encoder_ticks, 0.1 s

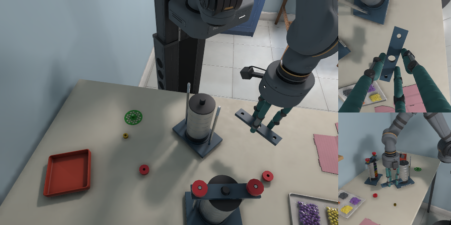R joints 26 -14 27 117 -12 42 -91, 519 -140 129, -1 -1 -100, -93 36 1, 43. Torso joints 796. Base. Camera 668 -539 657, -50 30 -81, 54 84 -2
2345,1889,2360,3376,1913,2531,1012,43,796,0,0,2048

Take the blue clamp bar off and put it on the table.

2332,1887,2454,3386,1950,2401,1062,29,796,0,0,2048
